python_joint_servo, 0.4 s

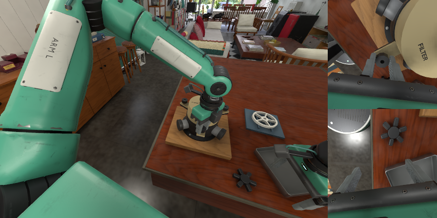R joints 116 55 -113 133 -80 79 142, 414 -218 143, 0 1 -100, 92 39 0, 100. L joints 129 18 -126 113 120 -60 135, 486 54 165, 0 0 -100, 88 -48 0, 29. Torso joints 567. Base. Camera 130 38 557, 66 34 -67, 46 -89 0
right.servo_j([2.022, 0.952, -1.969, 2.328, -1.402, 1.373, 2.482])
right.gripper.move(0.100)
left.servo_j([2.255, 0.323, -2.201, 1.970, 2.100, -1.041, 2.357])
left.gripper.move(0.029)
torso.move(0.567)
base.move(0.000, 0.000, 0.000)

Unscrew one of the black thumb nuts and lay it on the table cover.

right.servo_j([2.012, 0.792, -1.917, 2.154, -1.328, 1.379, 2.451])
right.gripper.move(0.050)
left.servo_j([2.306, 0.394, -2.124, 1.986, 2.142, -1.146, 2.127])
left.gripper.move(0.000)
torso.move(0.568)
